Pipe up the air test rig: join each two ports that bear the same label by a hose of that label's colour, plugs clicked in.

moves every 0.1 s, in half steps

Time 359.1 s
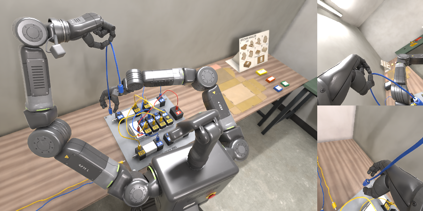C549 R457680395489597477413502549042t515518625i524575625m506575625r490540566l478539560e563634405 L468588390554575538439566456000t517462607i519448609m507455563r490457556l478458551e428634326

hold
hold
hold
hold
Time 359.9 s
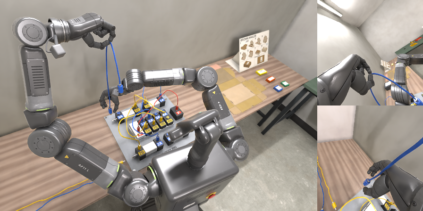C549 R457680395489597477413502549042t515518625i524575625m506575625r490540566l478539560e563634405 L468588390554575538439566456000t517462607i519448609m507455563r490457556l478458551e428634326

hold
hold
hold
hold
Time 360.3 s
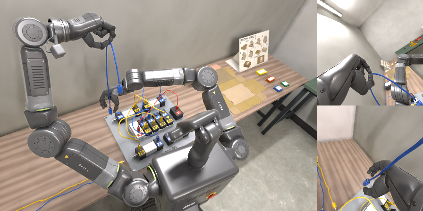C549 R457680395489597477413502549042t515518625i524575625m506575625r490540566l478539560e563634405 L468588390554575538439566456000t517462607i519448609m507455563r490457556l478458551e428634326

hold
hold
hold
hold
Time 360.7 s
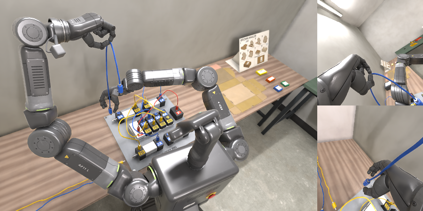C549 R457680395489597477413502549042t515518625i524575625m506575625r490540566l478539560e563634405 L468588390554575538439566456000t517462607i519448609m507455563r490457556l478458551e428634326

hold
hold
hold
hold
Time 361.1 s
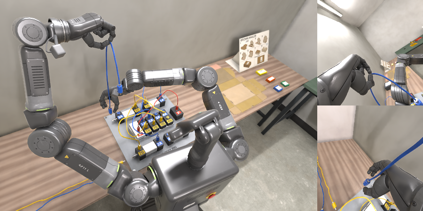C549 R457680395489597477413502549042t515518625i524575625m506575625r490540566l478539560e563634405 L468588390554575538439566456000t517462607i519448609m507455563r490457556l478458551e428634326

hold
hold
hold
R508504494497500501500t500505500i500496500m500495500
R513508492t500506500i500495500
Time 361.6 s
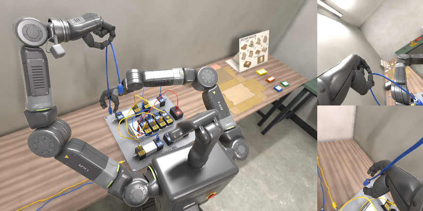C549 R458681394489597476413502549040t515519625i524574625m506574626r490540566l478539560e563634405 L468588390554575538439566456000t517462607i519448609m507455563r490457556l478458551e428634326

R512506496t500506500i500495500m500495500
Rt500505500i500495500m500495500
Rt500505500i500495500m500495500
Rt500505500i500495500m500494500
